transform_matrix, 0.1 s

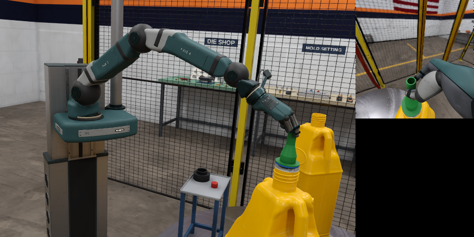R 732 411 1206, 12 63 -77, 98 -21 -2, 11, tips 16 27 124, 15 62 125, 7 45 62. Base. Camera 1325 -381 1458, -81 53 -24, 53 85 6
matrix: 0.171 0.978 0.121 0.732 0.749 -0.209 0.629 0.411 0.640 -0.017 -0.768 1.206; gripper: 0.011; thumb: 0.016 0.027 0.124; index: 0.015 0.062 0.125; middle: 0.007 0.045 0.062
base: 0.000 0.000 0.000

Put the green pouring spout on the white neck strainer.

matrix: 0.171 0.978 0.122 0.732 0.748 -0.209 0.629 0.411 0.641 -0.017 -0.768 1.198; gripper: 0.000; thumb: 0.018 0.040 0.121; index: 0.018 0.050 0.122
